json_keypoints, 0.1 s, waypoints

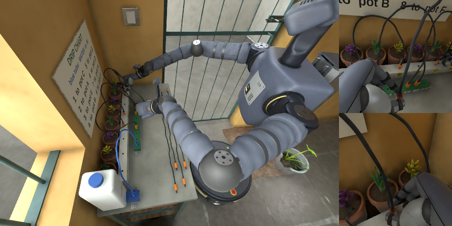R 804 -131 92, 26 58 -77, 91 -41 0, 4, tips 15 32 124, 16 60 125, 6 44 73, -10 40 65, -21 39 58. L 607 64 184, 10 -71 -70, -92 -34 20, 2, tips 15 -35 124, 16 -58 126, 7 -45 62, -10 -43 56, -22 -42 51. Base. Camera 445 585 751, 5 -66 -75, -99 -14 6
{"right": {"points": [772.7, -200.8, 184.1, 792.9, -126.1, 91.6, 815.2, -136.1, 91.6], "thumb": [15.3, 32.5, 124.1], "index": [15.7, 60.2, 125.3], "middle": [6.4, 43.6, 72.9], "ring": [-9.8, 40.3, 64.9], "little": [-21.3, 39.4, 58.4]}, "left": {"points": [594.9, 148.8, 268.2, 597.5, 60.4, 186.4, 617.3, 67.6, 182.0], "thumb": [15.1, -35.0, 124.0], "index": [16.3, -57.9, 126.2], "middle": [6.7, -45.1, 62.3], "ring": [-10.4, -43.0, 55.6], "little": [-22.0, -41.7, 50.5]}, "base": [0.0, 0.0, 0.000]}

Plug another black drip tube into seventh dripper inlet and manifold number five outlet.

{"right": {"points": [772.9, -202.2, 184.9, 794.9, -128.5, 92.2, 814.0, -137.1, 92.2], "thumb": [14.8, 34.6, 124.0], "index": [15.9, 57.7, 125.2], "middle": [6.2, 43.8, 74.5], "ring": [-9.9, 40.1, 65.7], "little": [-20.6, 39.0, 60.0]}, "left": {"points": [593.3, 148.0, 268.7, 597.1, 60.3, 186.2, 615.5, 67.1, 182.3], "thumb": [16.7, -50.0, 119.1], "index": [18.3, -42.2, 120.5], "ring": [-10.2, -42.6, 55.8], "little": [-21.4, -41.3, 50.9]}, "base": [0.1, 0.0, 0.000]}
